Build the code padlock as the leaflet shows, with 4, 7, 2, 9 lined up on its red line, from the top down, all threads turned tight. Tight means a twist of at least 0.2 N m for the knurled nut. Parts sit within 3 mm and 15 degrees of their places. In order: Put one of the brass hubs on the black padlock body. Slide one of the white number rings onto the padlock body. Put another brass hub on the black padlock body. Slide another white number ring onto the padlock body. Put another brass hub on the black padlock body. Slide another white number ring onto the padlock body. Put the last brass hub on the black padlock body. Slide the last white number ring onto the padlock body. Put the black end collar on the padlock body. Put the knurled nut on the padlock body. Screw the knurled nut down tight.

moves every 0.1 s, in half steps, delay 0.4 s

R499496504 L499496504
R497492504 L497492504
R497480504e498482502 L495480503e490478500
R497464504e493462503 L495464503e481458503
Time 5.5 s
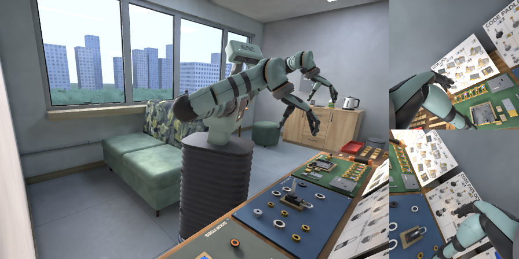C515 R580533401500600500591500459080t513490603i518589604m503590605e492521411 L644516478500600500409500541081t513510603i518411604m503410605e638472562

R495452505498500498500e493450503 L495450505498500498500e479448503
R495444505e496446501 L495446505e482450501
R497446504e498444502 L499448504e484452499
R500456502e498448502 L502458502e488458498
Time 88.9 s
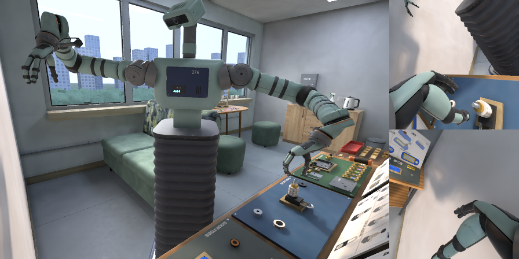C515 R380502409500600500497500400080t513490603i518589604m503590605e355484496 L584569399501600501598499518046t513490605i520432605m505432606e621511470

L455562444496432499500e462562471
L459554453494442499500e459564477
L473542469496462499500
L486530486498480500500
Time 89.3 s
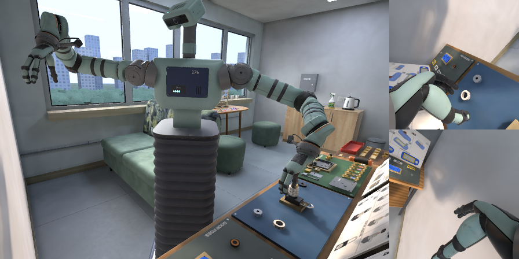C515 R380502408500600500497500400080t513490603i518589604m503590605e355484496 L573579384501600502573498569046t513490605i520432605m505432606e618517465

L494516497498492500500
hold
L502500502
hold
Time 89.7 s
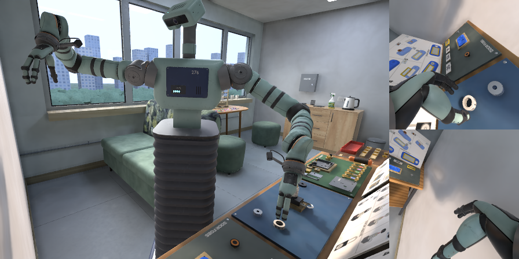C515 R380502408500600500497500400080t513490603i518589604m503590605e355484496 L565590375500600501544499590046t513490605i520432605m505432606e610530459

hold
hold
L500506502
L500518502500498500500
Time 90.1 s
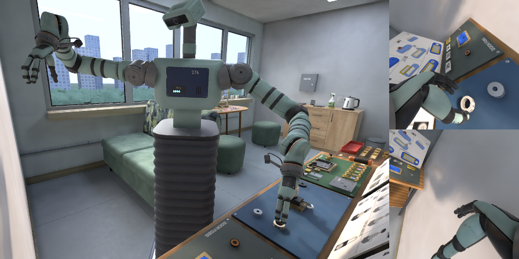C515 R380502408500600500497500400080t513490603i518589604m503590605e355484496 L565591375500600500542500591046t513490605i520432605m505432606e608532459

L502522502
L502520502
L500518502
L502516500
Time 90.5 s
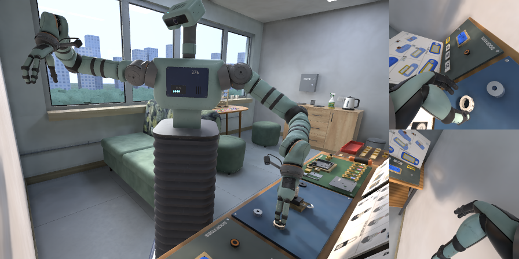C515 R380502408500600500497500400080t513490603i518589604m503590605e355484496 L565594375500600500541500591046t513490605i520432605m505432606e607533459

hold
L500500502
hold
Lm501500500
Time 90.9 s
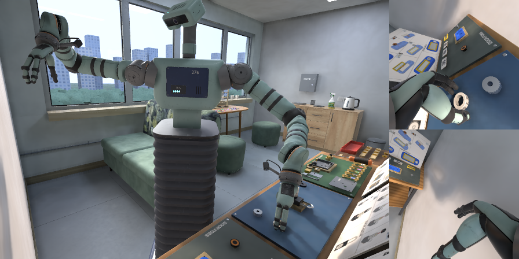C515 R380502408500600500497500400080t513490603i518589604m503590605e355484496 L565598375500600500541500591046t513490605i520432605m505432606e606535459

Lt500496500i500503500m501503500
Lt500494500i500505500m501505500
Lm500506500
Lt500495500i500505500m500506500
Lt500496500i500505500m500506500
Lt500496500i500506500m500506500
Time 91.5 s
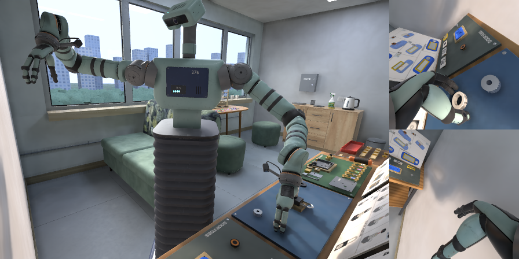C515 R380502408500600500497500400080t513490603i518589604m503590605e355484496 L565599375500600500541500591044t513489605i520433605m506433606e606535459

Lt500496500i500506500m500506500
Lt500495500i500506500m500506500
Lt500500499i500506500m500500499
Lt500493498i499503499m500503498
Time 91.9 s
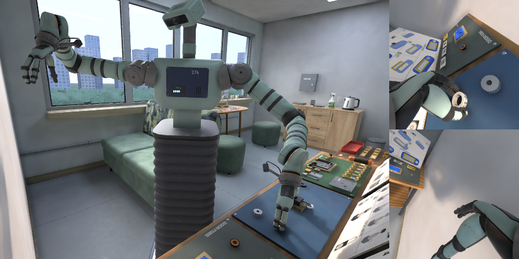C515 R380502408500600500497500400080t513490603i518589604m503590605e355484496 L565599375500600500541500591032t513484605i520438605m506439606e606535459

Lt501486497i499504498m499506497
Lt501483496i499505498m499507498
L502494502t501487498i499505499m500506499
L502482502
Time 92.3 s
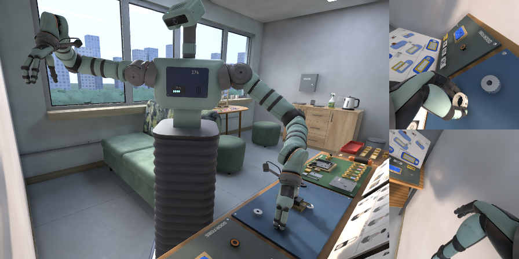C515 R380502408500600500497500400080t513490603i518589604m503590605e355484496 L565599375500600500541500591027t513483605i520443606m506442606e606535459

L501468504500504500500m500507498
L508456512500518500500i499506498
L518450523500534500500t501488497
L526442537500552500500t501486496i499507498m500508497
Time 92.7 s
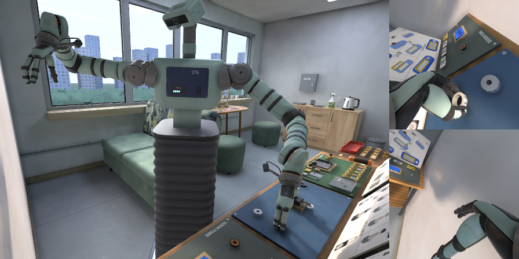C515 R380502408500600500497500400080t513490603i518589604m503590605e355484496 L565599375500600500541500591025t513481604i520443605m505442605e606535459

L535434546500566500500t501484496i499507498e536440516
L538428549500574500500i499508498m500508497e528450517
L540428551502578502500
L541442558502580502500
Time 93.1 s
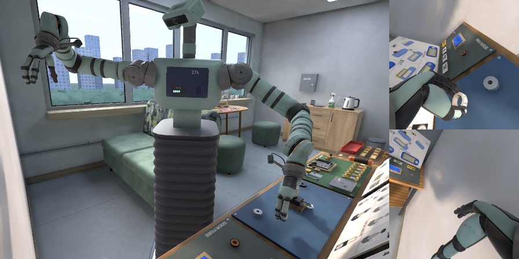C515 R380502408500600500497500400080t513490603i518589604m503590605e355484496 L567590377501600500553500585025t513481605i520443605m505443606e611528460

L545458560502578502500
L547482561502572500500
L545500558502564500500
L534506548504548501500
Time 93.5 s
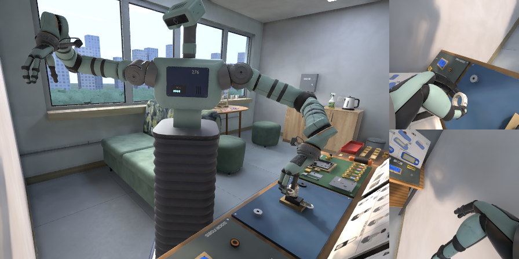C515 R380502409500600500497500400080t513490603i518589604m503590605e355484496 L575576387501600499589499546025t513481604i520444605m505443605e618516464

L525504533502532500500
L513502518502516500500
hold
hold
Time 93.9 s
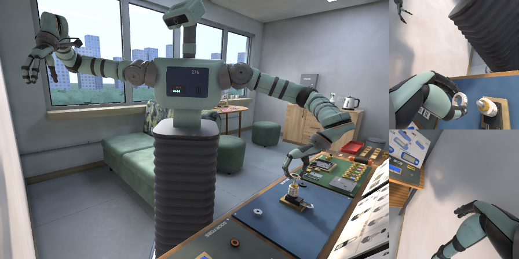C515 R380502408500600500497500400080t513490603i518589604m503590605e355484496 L585572400500600499600500494025t513481604i520444605m505443605e620512466

hold
L500510502500504498500
L502522502500508498500
L502528502
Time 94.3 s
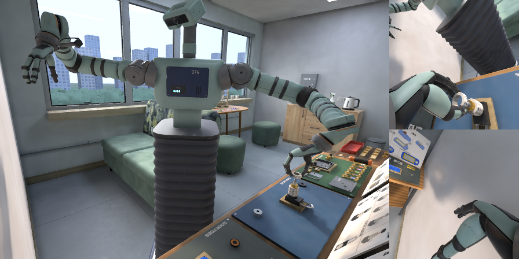C515 R380502408500600500497500400080t513490603i518589604m503590605e355484496 L588573404500600500598500480025t513481604i520444605m505443605e620512466

L500528502
L500520502
L500514502
L500512502
